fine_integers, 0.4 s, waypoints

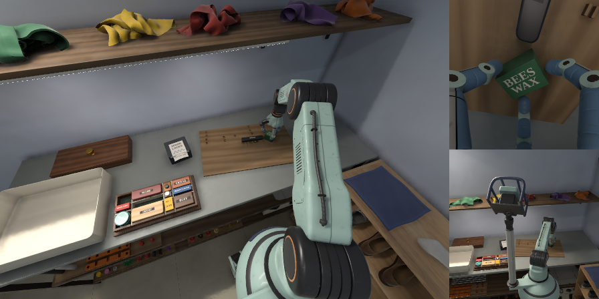R 579 -285 53, 0 -1 -100, 91 -41 1, 62, tips 0 -39 147, 34 20 147, -34 19 147. Base. Head -18 53. Camera 39 186 765, 57 -19 -80, -32 -95 0
57897,-28503,5262,26316,17020,14,6207,0,-3911,14658,3382,1952,14654,-3374,1943,14665,0,0,0,-3229,9209

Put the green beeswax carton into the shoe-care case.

57897,-28503,5062,26242,17235,43,5544,0,-3411,14658,2982,1752,14654,-2974,1643,14665,-2,-16,1,-3177,9184
